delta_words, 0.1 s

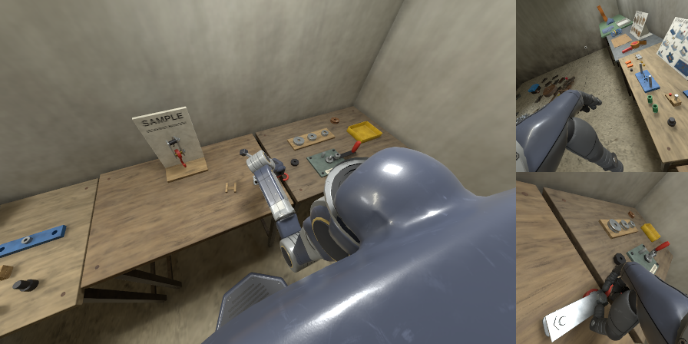R 65 663 483, 0 100 -1, 64 1 77, 14, tips 18 26 106, 18 67 108, 6 44 74, -10 40 66, -21 39 59. L -568 293 -109, -21 97 15, 82 9 57, 96, tips 15 12 123, 21 -106 124, 4 -106 125, -13 -107 122, -28 -104 102. Base. Head -36 53. Camera 1523, 0 80 61, 100 0 0

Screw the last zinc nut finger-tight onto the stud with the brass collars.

R away 1 ccw 24 open 1t500500500i500500500m499500500r500500499l500500500 L tipaway 0 B500500500
